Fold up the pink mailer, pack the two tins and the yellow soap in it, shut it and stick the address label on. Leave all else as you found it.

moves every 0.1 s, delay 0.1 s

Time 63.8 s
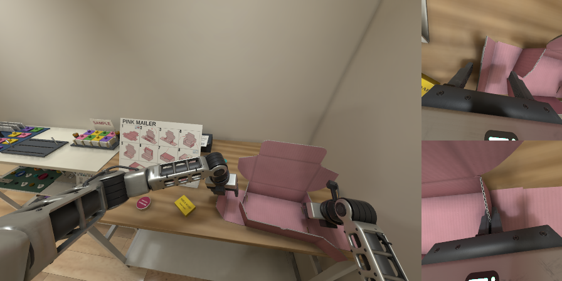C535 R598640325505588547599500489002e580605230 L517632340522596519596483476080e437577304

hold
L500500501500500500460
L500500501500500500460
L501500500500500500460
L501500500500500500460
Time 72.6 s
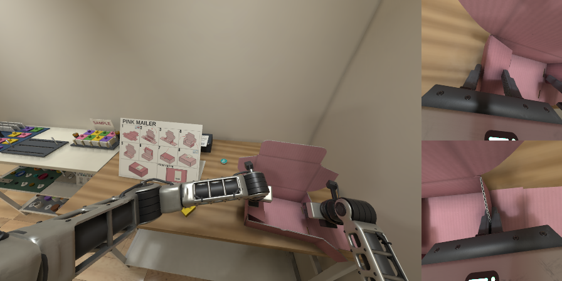C535 R598640325505588547599500489002e580605230 L543629334517589543597493477046e464581300

L494523501500500506500
L493523502
hold
hold
hold
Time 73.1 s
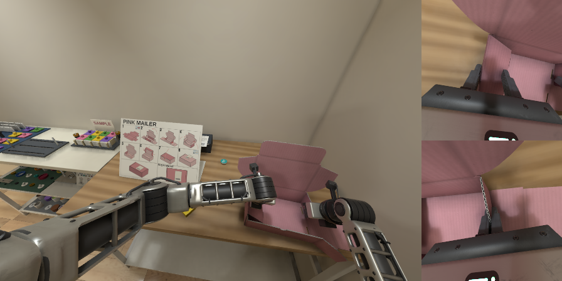C535 R598640325505588547599500489002e580605231 L544630335514588546597498476045e465582300

hold
hold
L494521501
hold
hold
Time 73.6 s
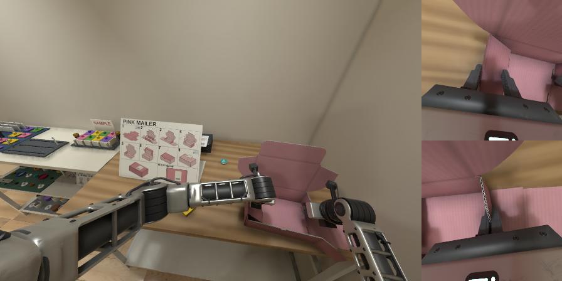C535 R598640325505588547599500489002e580605231 L543630334514588546597497476044e465582300

hold
hold
hold
hold
hold
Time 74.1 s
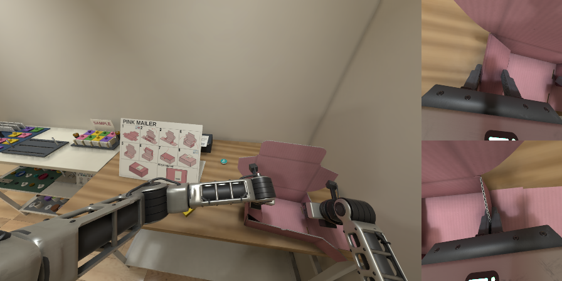C535 R598640325505588547599500489002e580605230 L543631334513588545597498476044e465582300

hold
hold
hold
hold
hold
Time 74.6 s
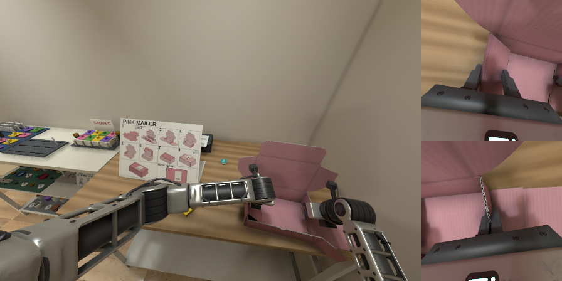C535 R598640325505588547599500489002e580605230 L543632334513588545597498476044e465582300

hold
hold
hold
hold
hold
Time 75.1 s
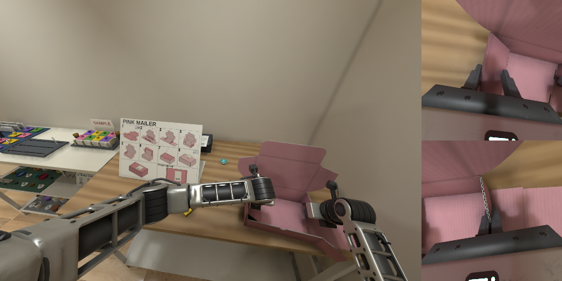C535 R597640325505588547599500489002e580605230 L543632334513588545597498476044e465582300

hold
hold
hold
hold
hold
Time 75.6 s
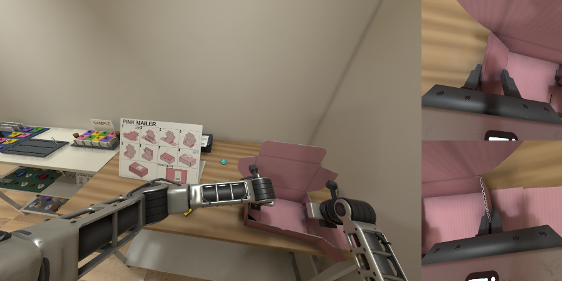C535 R597640325505588547599500489002e580605230 L543633334513588545597498476043e465582299

hold
hold
hold
L490514502499500503465
L486518503
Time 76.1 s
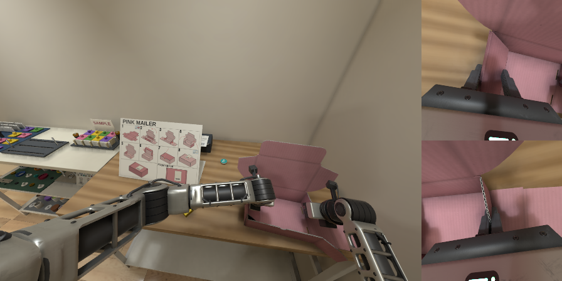C535 R597640325505588547599500489002e580605230 L543633334512589545597499476043e464582299

L486519503
L488521503
L489524502
L489528502
L490530502
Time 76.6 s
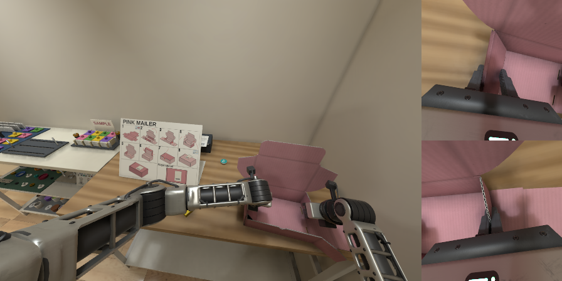C535 R597640325505588547599500489002e580605231 L542634335513588546597498475034e463583299

L490533502
L491535502
L491538502
L492540502
L492541501
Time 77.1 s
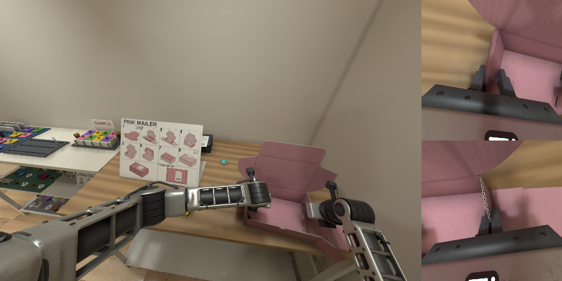C535 R598640326505588547599500489002e581605231 L542637336513587547597498476029e464584299

L492539500
L492534500
L493531499
hold
hold
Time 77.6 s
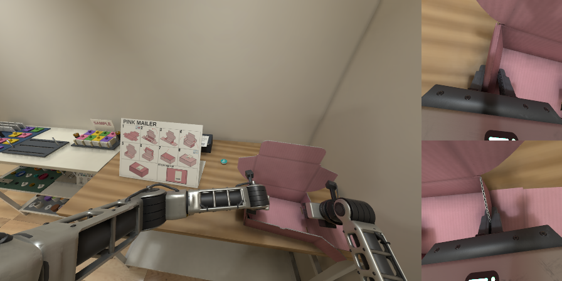C535 R598640325505588547599500489002e581605231 L542639336514587547597498476029e464585298

hold
hold
hold
hold
hold
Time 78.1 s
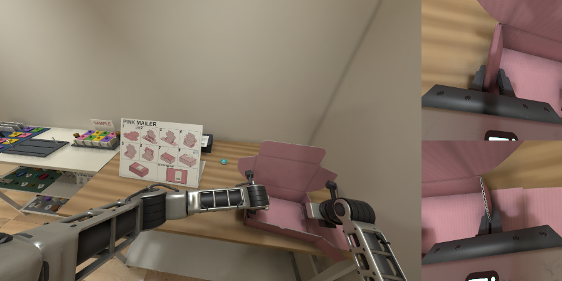C535 R598640325505588547599500489002e581605231 L541640336513587547597498476027e464585298

hold
hold
hold
hold
hold
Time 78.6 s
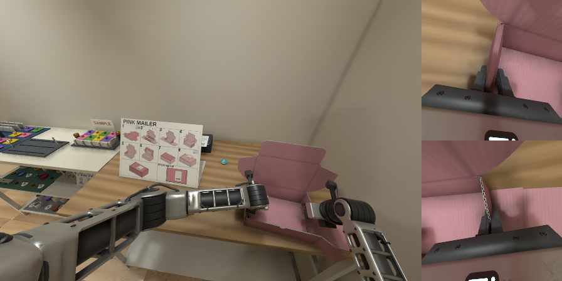C535 R598640325505588547599500489002e581605231 L541640336512588546597499476022e464585298

hold
hold
hold
hold
hold
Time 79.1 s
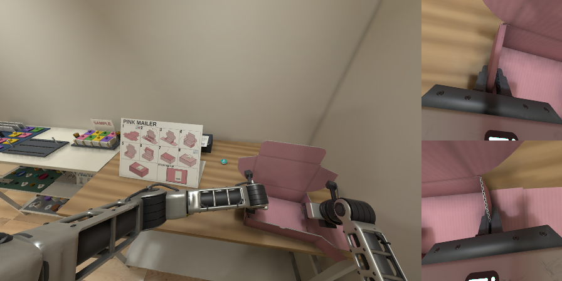C535 R598640325505588547599500489002e581605231 L540641336512588546597499477017e464585298

hold
hold
hold
hold
hold
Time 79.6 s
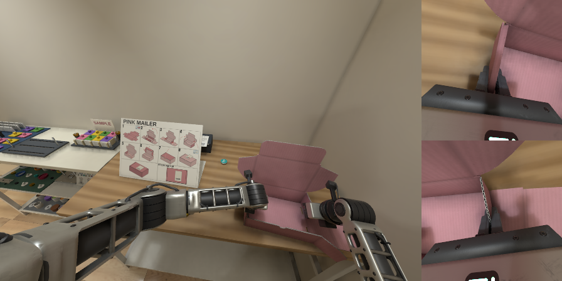C535 R598640325505588547599500489002e581605231 L540641336511589545597500477014e464585298

hold
hold
hold
R499506499496499501500 L501512498
R499505499495499501500 L501502498
